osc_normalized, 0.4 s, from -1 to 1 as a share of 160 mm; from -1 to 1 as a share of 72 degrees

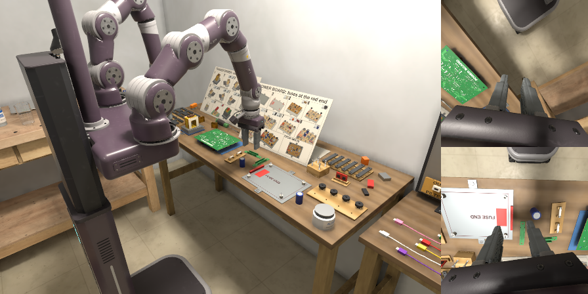R 476 -126 135, 0 -1 -100, -21 98 -1, 44. L 297 243 200, 0 0 -100, -72 69 1, 26. Base. Camera -228 -893 678, 52 72 -47, 79 -60 -5

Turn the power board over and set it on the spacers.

[0.037, 0.035, 0.064, -0.002, -0.001, -0.142, 0.06, 0.000, 0.003, -0.001, 0.000, 0.000, 0.000, 0.46, 0.000, 0.000, 0.000]
